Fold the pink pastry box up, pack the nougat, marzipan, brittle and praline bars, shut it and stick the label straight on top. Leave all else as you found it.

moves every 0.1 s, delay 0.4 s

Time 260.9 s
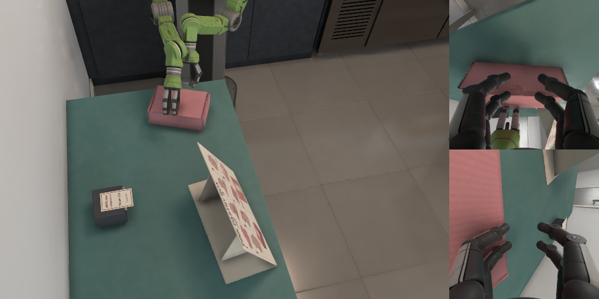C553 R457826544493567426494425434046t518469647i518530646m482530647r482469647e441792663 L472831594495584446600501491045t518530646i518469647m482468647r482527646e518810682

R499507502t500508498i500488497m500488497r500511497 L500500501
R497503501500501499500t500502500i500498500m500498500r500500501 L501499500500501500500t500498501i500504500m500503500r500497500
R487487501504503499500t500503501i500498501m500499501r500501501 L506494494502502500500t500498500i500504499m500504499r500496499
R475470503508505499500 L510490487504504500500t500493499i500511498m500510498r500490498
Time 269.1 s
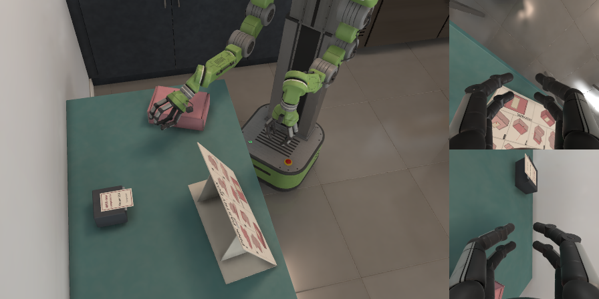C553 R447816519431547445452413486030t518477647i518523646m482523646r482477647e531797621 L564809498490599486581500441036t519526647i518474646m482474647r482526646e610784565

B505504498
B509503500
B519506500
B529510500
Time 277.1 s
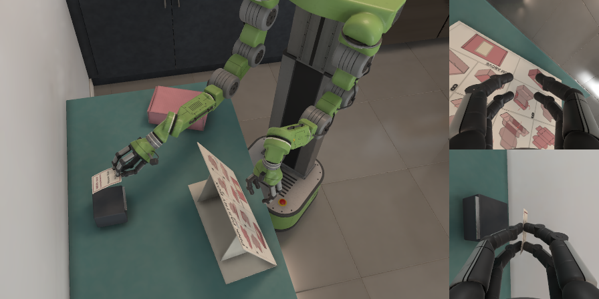C553 R420806455426541447458410490000t518495646i518506645m482504644r482493647e512789550 L545809438489598486577500437036t519526647i518474646m482474647r482526646e594784499

B481493501
B467488501
Rt500514492m500492497r500522487 B456485501
B448482501
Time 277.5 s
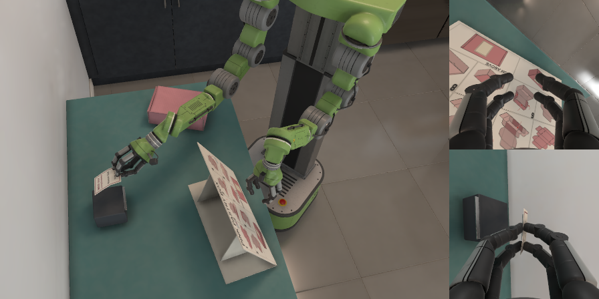C553 R420806455426541447458410490000t518495646i518506645m482504644r482493647e512789550 L545809438489599486577500437036t519526647i518474646m482474647r482526646e594784499

B444480502
B444480502
B447482502
B453484502
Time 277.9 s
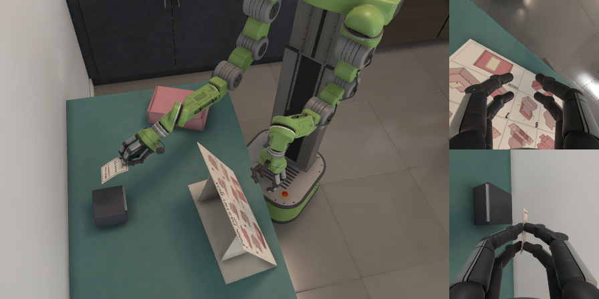C553 R425806470426541447458410490000t518495646i518506645m482504644r482493647e517790563 L550809453489598486578500437036t519526647i518474646m482474647r482526646e599784512

B463487501
Rm500493498 B475491501
B488496501
B495495502
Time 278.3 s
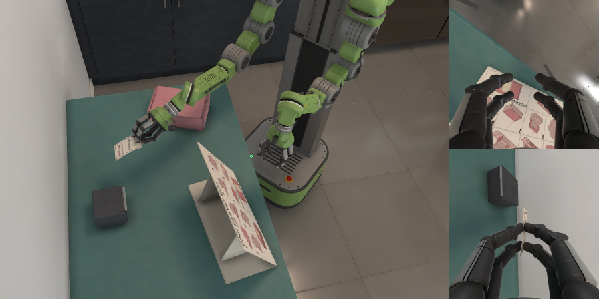C553 R434806494426541446458410490000t518495646i518506645m482504644r482493647e524789587 L559809477490598486578499437036t519526647i518474646m482474647r482526646e606784536

B492488505
B485478511
B478469516
Rt500514492m500490496r500521487 B472461519
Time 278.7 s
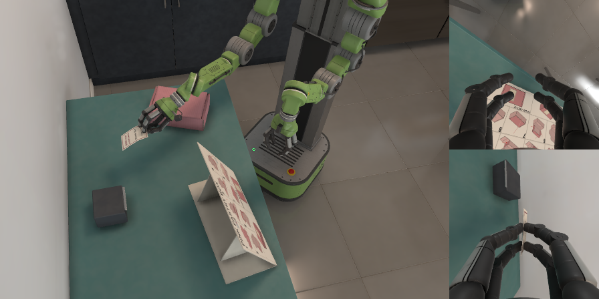C553 R437805503426540446458410490000t518495646i518506645m482504645r482494647e528789598 L562808487489598486578499438036t519526647i518474646m482474647r482526646e610784548

B467455522
B464450525
B463447527
B464447526
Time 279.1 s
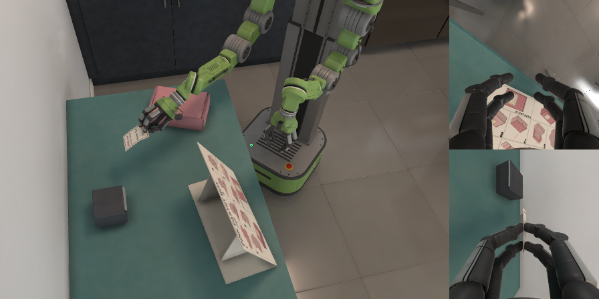C553 R438806507428541444458410488000t518495646i518506645m482505645r482494646e525789606 L563809496490599486580500441036t519526647i518474646m482474647r482526646e609784558

B465450525
B467453524
B470458521
B475465517
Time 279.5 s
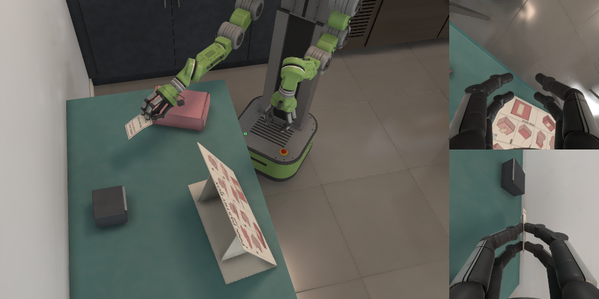C553 R438806521433541438459410485000t518495646i518506645m482505645r482494646e519789624 L564809519491599485585500447036t519526647i518474646m482474647r482526646e606784583

B481474513
B488484508
B495493504
B500495502
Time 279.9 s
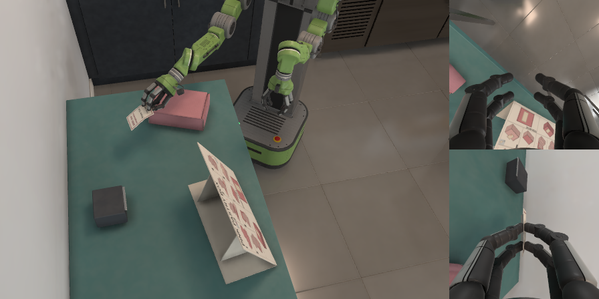C553 R437806532437541434460410483000t518495646i518506645m482505645r482494646e511789641 L563808539492598484588499453036t519526647i518474646m482474647r482526646e601784606

B501489504
B501479508
B500470511
B500463514
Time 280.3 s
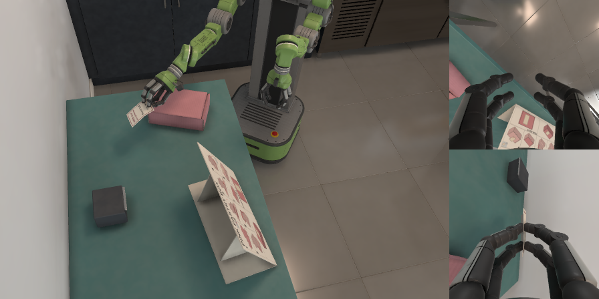C553 R437806536439541432461410482000t518495646i518506645m482505645r482494646e507789648 L563809545493598484589499455036t519526647i518474646m482474647r482526646e598784615

B500456517
B501450519
B501445521
B502440523
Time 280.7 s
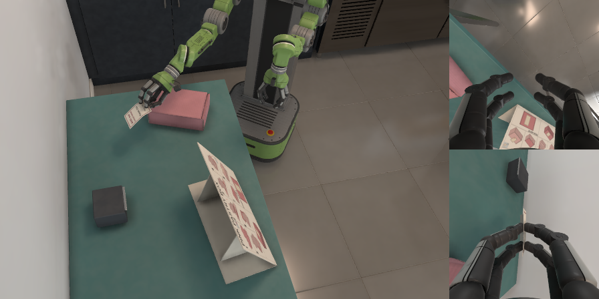C553 R433806535440541431461410480000t518495646i518506645m482505645r482494646e501789649 L558809548493598484590500457036t519526647i518474646m482474647r482526646e593784619

B502438524
B502436525
B501435525
B501435525
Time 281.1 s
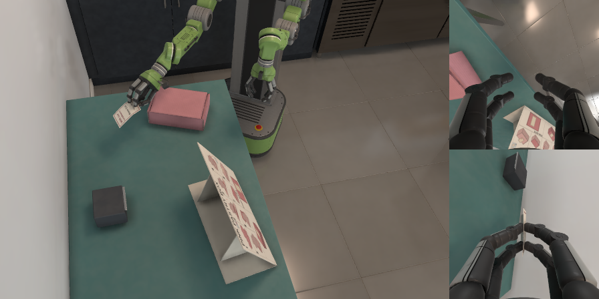C553 R422806535445541427463410478000t518495646i518506645m482505645r482494646e484789653 L547809556494599484593500462036t519526647i518474646m482474647r482526646e577784628

B502436524
B502440523
B501444522
B501449520
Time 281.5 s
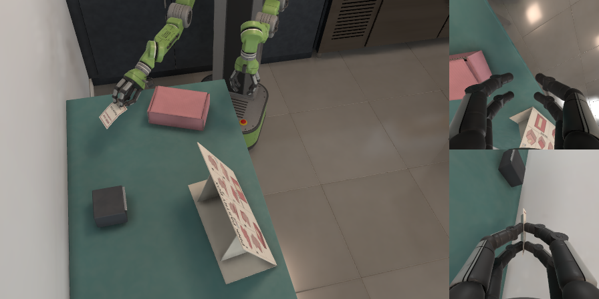C553 R408806535450541423464410475000t518495646i518506645m482505645r482494646e462789657 L530809565495598483595500470036t519526647i518474646m482474647r482526646e557784638

B501455517
B501462515
B500469512
B500477509
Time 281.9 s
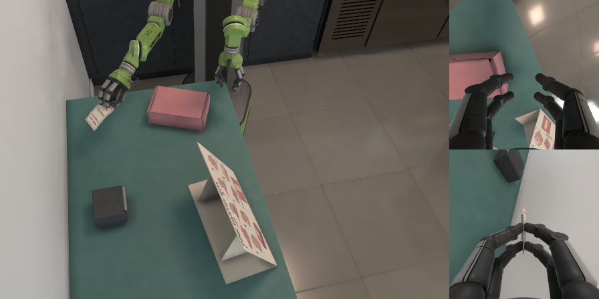C553 R395806533456541420466410473000t518495646i518506645m482505645r482494646e440789659 L515809571497599483597499476036t519526647i518474646m482474647r482526646e536784647

Rt500515491r500522486 B500486506
hold
hold
hold
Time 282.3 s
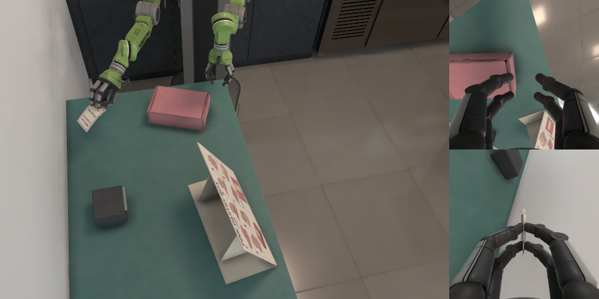C553 R388806532459541418467410472000t518495646i518506645m482505645r482494646e426789659 L506809575497598483598499480036t519526647i518474646m482474647r482526646e523784652

hold
hold
hold
R512501517500492500500 L489497493500502500500
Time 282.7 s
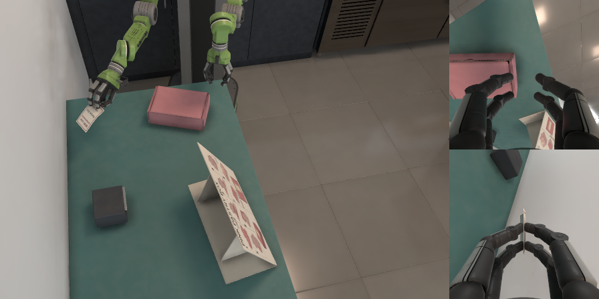C553 R387806531460541418467410471000t518495645i518506645m482506645r482495646e423789659 L506809575497598483598500481036t519526647i518474646m482474647r482526646e520784653

R526503533501485500500 L481494484500504500500
R531504541501482500500 L477493481500505500500
R531502540500481499500 L477493481500505500500
R531504538501481499500 L477493481500505500500
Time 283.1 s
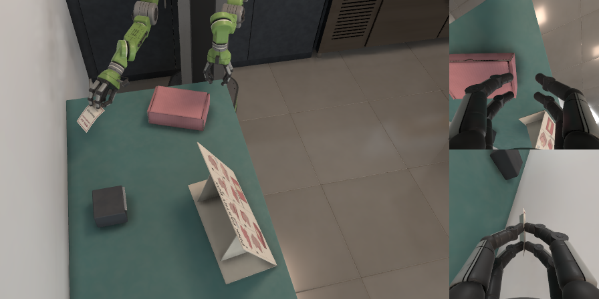C553 R388806532461541417468410471000t518495645i518506646m482506645r482495646e423789659 L505809575497599483598500481036t519526647i518474646m482474647r482526646e520784653

R531504537501481500500 L476494481500505500500
R531504538501481500500e501506519 L475494482500505501500e488480485
R532504538501481499500 L474494483499506501500
R535504536500483499500 L474495485499506500500
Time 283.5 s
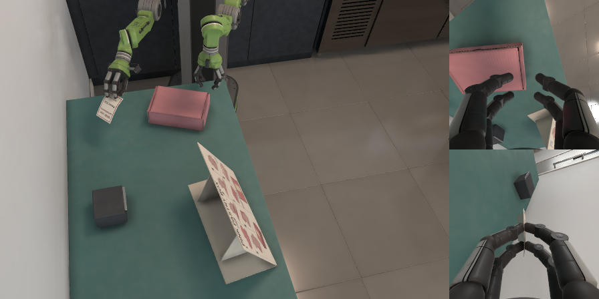C553 R402808548484542411476411462000t518495645i518506646m482506645r482495646e425796677 L495806567496599485596500474036t519526647i518474646m482474647r482526646e515780644

R539505532500484500500 L473497487499507500500
R543503524500488500500 L472497489499507500500
R547504517501492499500 L470498490500508500500
R549503510 L470498492500508500500
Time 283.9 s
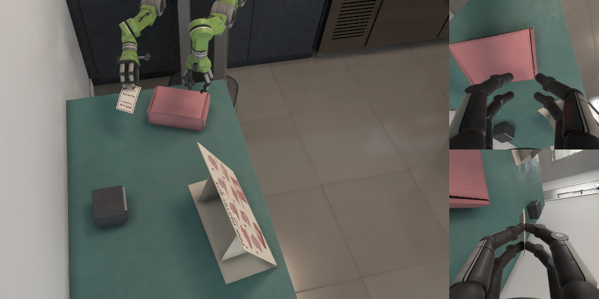C553 R417810563508543410486411456000t518495645i518506646m482506645r482495646e427800691 L484804559495599486594500466036t519526647i518474646m482474647r482526646e510772637

R551503506500498500500 L470498494500508501500
R551502504 L470499494500508501500
R547502504 L471499495499508500500
R530500503 L482499498499505500500
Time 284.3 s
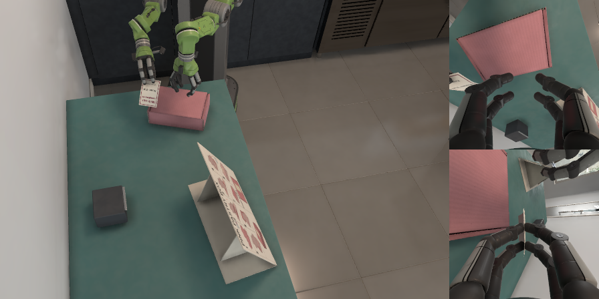C553 R436811572521544413492412454000t518495645i518506646m482506645r482495646e429802701 L471803554494599487590500456036t519526647i518474646m482474647r482526646e503766631

hold
L500499501
hold
R501500501 L501501501
